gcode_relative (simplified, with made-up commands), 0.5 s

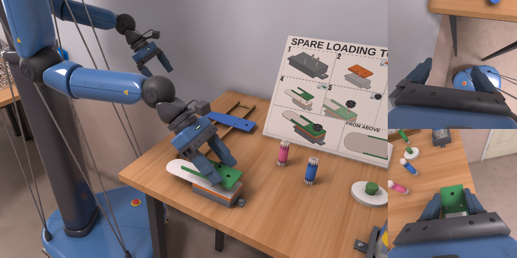R 515 -347 926, 68 -32 -66, -42 -91 0, 57. L 245 200 915, 57 -8 -82, -38 -91 -18, 94. Base. Camera 536 -882 1367, -13 84 -53, 99 15 -1

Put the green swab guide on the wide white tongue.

T1 G91 G1 X0.1 Y-0.2 Z-12.9 A0.0 B0.0 C0.0 S41.9
